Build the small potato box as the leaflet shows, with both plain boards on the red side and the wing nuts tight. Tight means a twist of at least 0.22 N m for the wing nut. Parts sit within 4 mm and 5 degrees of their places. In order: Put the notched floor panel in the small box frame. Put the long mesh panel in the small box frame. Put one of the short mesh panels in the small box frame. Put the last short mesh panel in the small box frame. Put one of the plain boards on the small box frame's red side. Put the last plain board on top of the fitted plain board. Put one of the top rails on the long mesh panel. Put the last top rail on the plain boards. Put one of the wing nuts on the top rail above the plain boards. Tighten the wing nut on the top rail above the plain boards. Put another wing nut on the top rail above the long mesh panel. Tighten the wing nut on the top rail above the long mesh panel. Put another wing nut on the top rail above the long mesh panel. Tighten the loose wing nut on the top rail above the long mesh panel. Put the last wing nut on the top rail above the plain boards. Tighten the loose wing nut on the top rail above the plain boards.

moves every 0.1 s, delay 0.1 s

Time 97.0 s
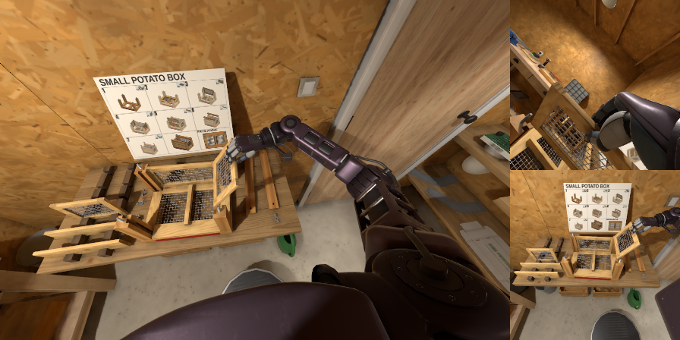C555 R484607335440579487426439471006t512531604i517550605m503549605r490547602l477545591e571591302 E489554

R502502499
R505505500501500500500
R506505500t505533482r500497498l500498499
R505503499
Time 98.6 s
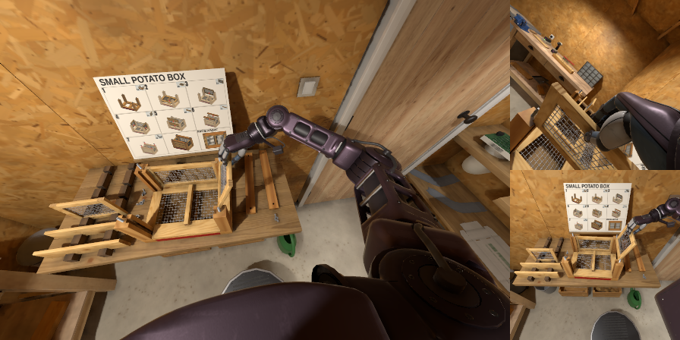C555 R478606334469595490409468474006t512531604i517550605m503549605r489547601l476545591e567580311 E489554

R479497497502501484500t503533482r500499500l501499500
R480500497502501485500
R482502497502500487500
R485503497501500491500
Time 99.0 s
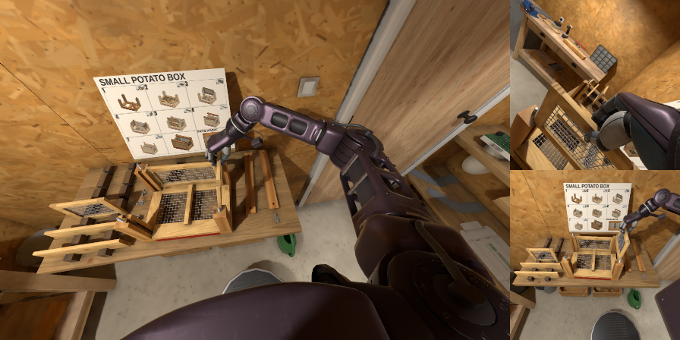C555 R470607333493600493404491473006t512531604i517550605m503549605r489547601l477545591e555573317 E489554

R490504497501500495500
R495505497501500497500
R498503498
hold
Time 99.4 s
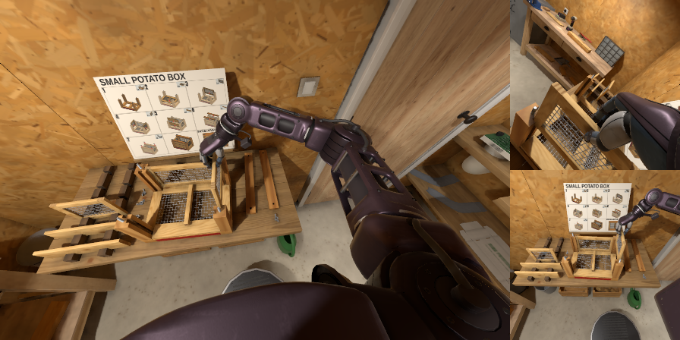C555 R468609333497600494404495474006t512531604i517550605m503549605r489548601l477545591e551572318 E489554

hold
R498512498
R498525498
R498531498501499500500e498513496
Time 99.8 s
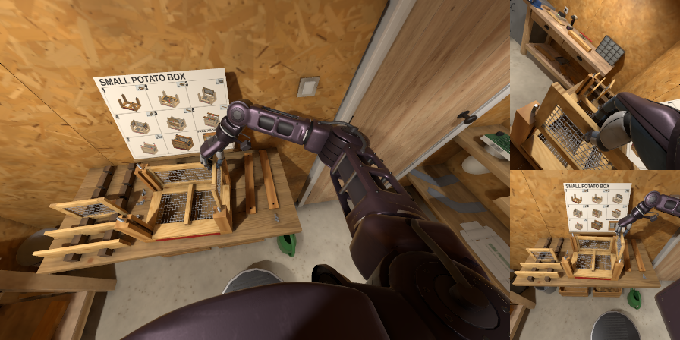C555 R468615333497600494404495474006t512531604i517550605m503549605r489548601l477545591e551575317 E489554

R499533499e497512496
R499534498
R498534498501500499500
R498533498
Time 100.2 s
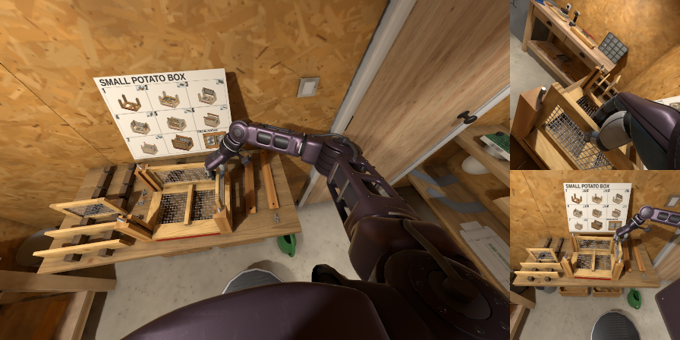C555 R468630333498600494404496473006t512531604i517550605m503549605r489547601l477545591e549582315 E489554

R498530498
R499522498
R499514498
R499507499
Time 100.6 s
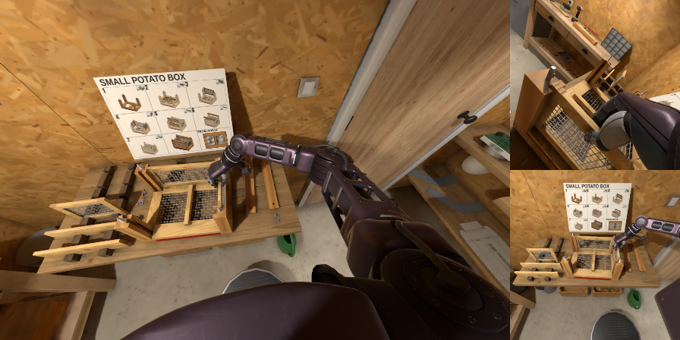C555 R468641333498600495404497473006t512531604i517550605m503549605r489547601l477545591e547587313 E489554

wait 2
Rt502525489i500484494m501495498r500499500
Rt500509497i500494498m500498499l500499500
Rt500499500i500501500m500501500r500501500l500501500
Rt500497500i499503500m500503500r500504500l500502500
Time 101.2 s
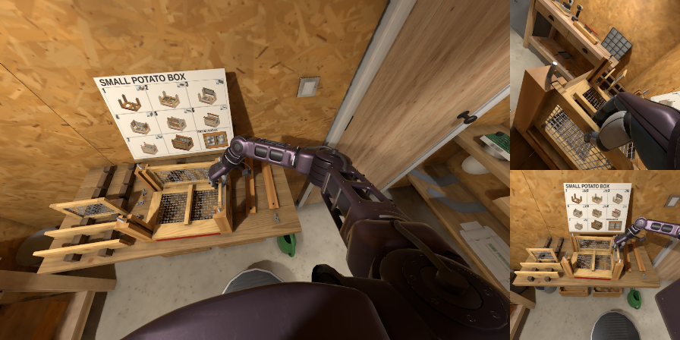C555 R467641333498600495404497473008t512529605i517551605m503549605r489548602l477545591e547587312 E489554

Rt500496500i500505500m500505500r500506500l500503500
Rt500484499i500516499m500514499r500513500l500517501
Rt500486500i501513500m500512500r500512500l500517501
Rt500490500i501507500r501510500
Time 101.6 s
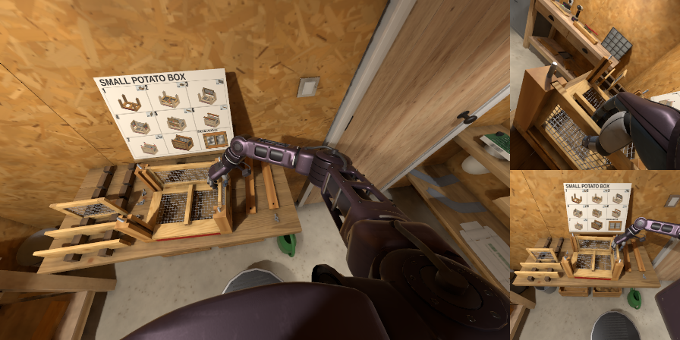C555 R468641333498600495404497473032t512517605i517564605m503561605r489559602l476559592e547587312 E489554

Rt500497500i501500500l500507499
Ri500498500
hold
Rl500501500
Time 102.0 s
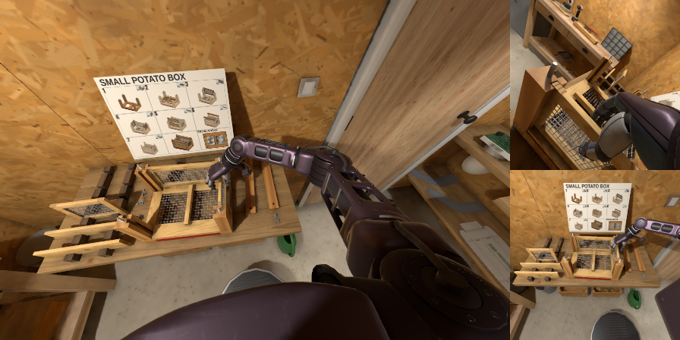C555 R468641333498600495404497473036t512515605i517564605m503564605r490564602l476566592e547587313 E489554

hold
Rt500501500
hold
R499497499
R498485498500501500500
R494472498500504500500
R483464498500512502500
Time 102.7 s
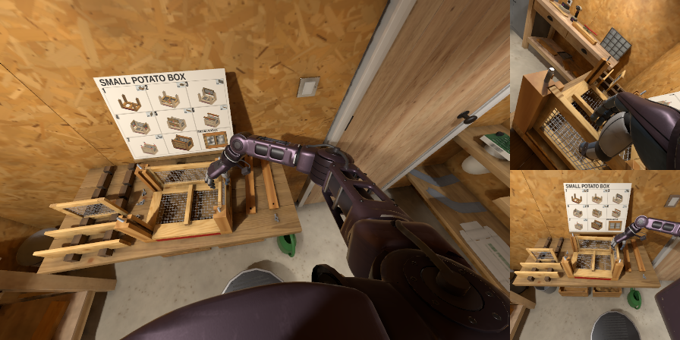C555 R466633333497600495403496478036t512515605i517564605m503564605r490564602l476566592e548585314 E489554

R471463498500521504500e498484508
R460467497500530505500e490486507
R454472496499535505500e479494504
R451473496499537506500
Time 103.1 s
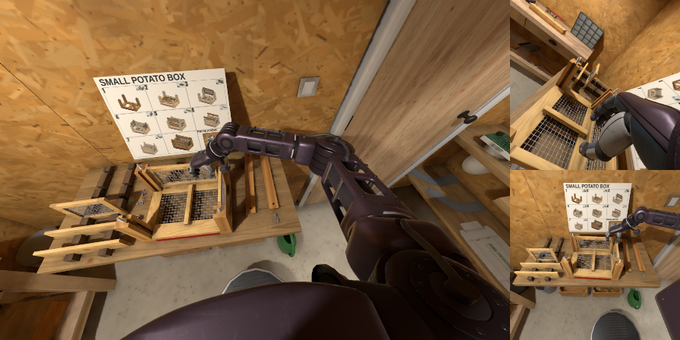C555 R448619332489599497403490523036t512515605i517564605m503564605r490564602l477566592e543580316 E489554

R451475496500537507500
R458479496500533506500
R466482497500527505500
R475487497500520504500
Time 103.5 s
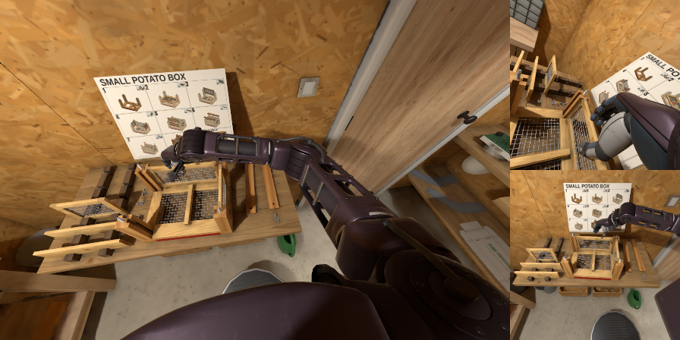C555 R433611332481598503422483560036t512515605i517564605m503564605r490564602l477566592e527582315 E489554

R483492498500513502500
R492497499500506501500
hold
hold
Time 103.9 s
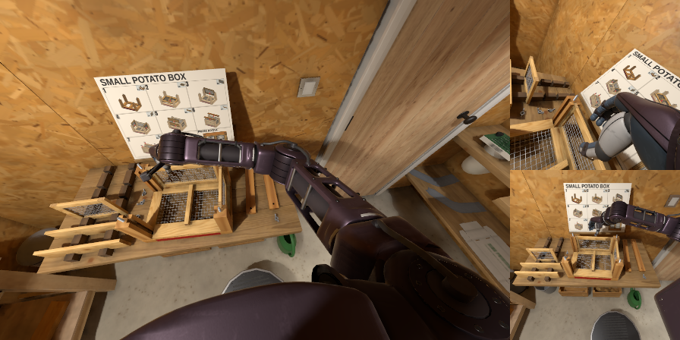C555 R428609332479598505430481569036t512515605i517564605m503564605r490564602l477566592e521582313 E489554

hold
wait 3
R500500498
hold
R500500499
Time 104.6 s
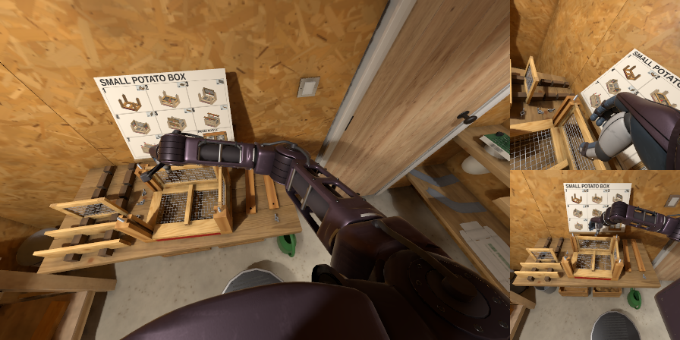C555 R428609331479598505430481569036t512515605i517564605m503564605r490564602l477566592e521583313 E489554

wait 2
B500501499
B498505498
B496511495
B494517492
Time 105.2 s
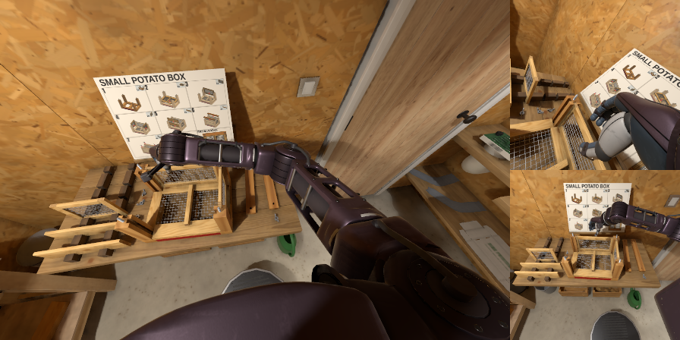C555 R428609331479598505430481569036t512515605i517564605m503564605r490564602l477566592e520583312 E489554

B493522489
B491528487
B489533484
B487537482
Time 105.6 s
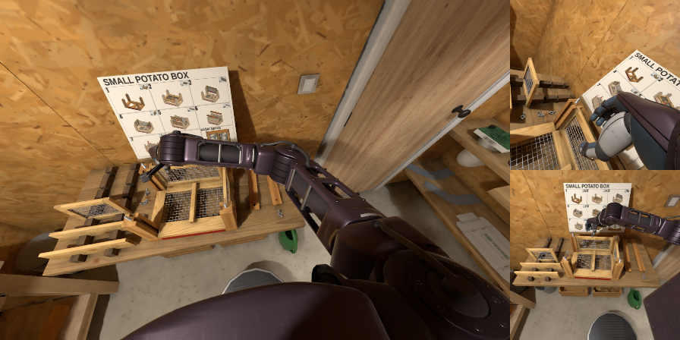C555 R428609331479598505430481569036t512515605i517564605m503564605r490564602l477566592e519583312 E489554

B486542480
B485547478
B483551475
B482555473
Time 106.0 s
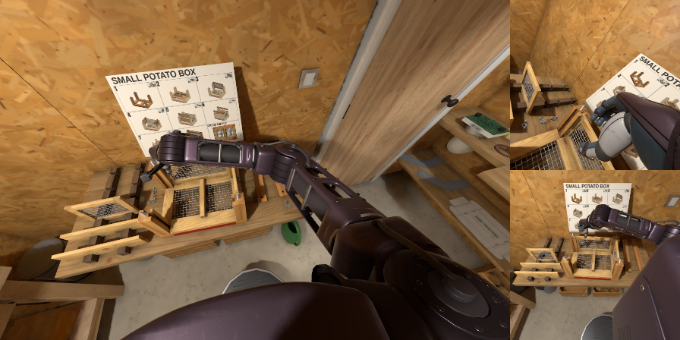C555 R428609331479598505430481569036t512515605i517564605m503564605r490564602l477566592e518583311 E489554

B481558472
B481561471
B480563470
B479566468
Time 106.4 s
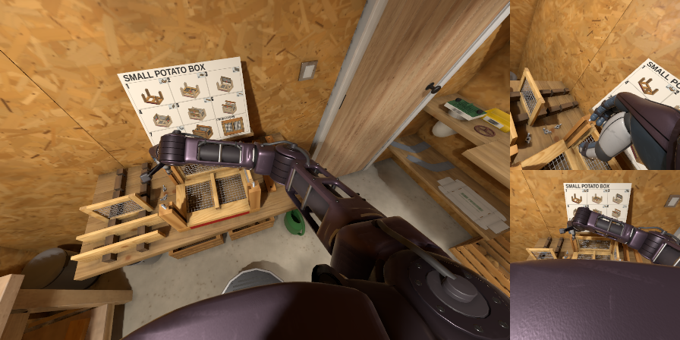C555 R428609332479598505430481569036t512515605i517564605m503564605r490564602l477566592e519583311 E489554

B478567467
B478569467
B478569467
B478569467
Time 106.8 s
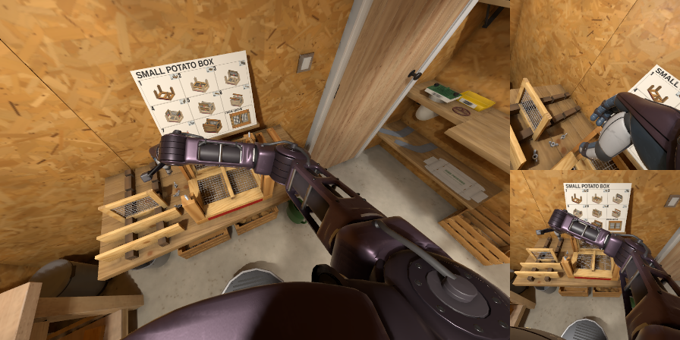C555 R428609332479598506430481569036t512515605i517564605m503564605r490564602l477566592e519583311 E489554

B478570467
B478569467
B479567467
B479566468
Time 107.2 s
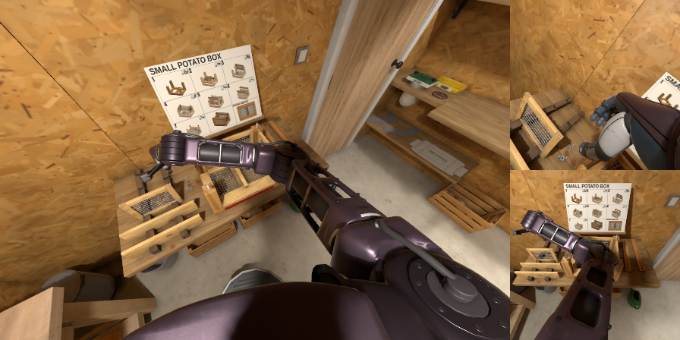C555 R428609332479598505430481569036t512515605i517564605m503564605r490564602l477566592e519583311 E489554

B480563470
B480561471
B481559472
B482555474
